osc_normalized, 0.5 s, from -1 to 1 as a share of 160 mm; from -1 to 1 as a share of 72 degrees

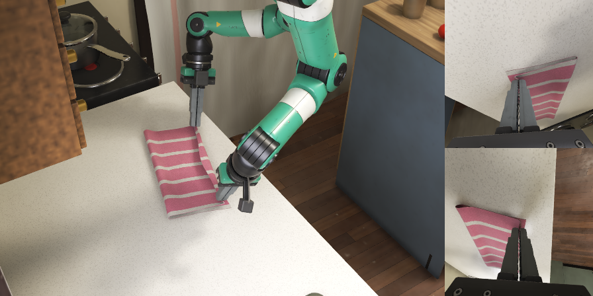R 103 -126 27, 20 42 -89, -98 2 -21, 2. L 106 146 27, 17 -43 -89, 98 -2 21, 1. Base. Camera 338 1029 966, -19 -73 -66, -96 27 -1

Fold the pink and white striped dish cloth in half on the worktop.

[0.000, 0.000, 0.000, 0.000, 0.000, 0.000, 1.00, -0.027, 0.003, 0.004, 0.000, 0.000, 0.000, 1.00, 0.000, 0.000, 0.000]
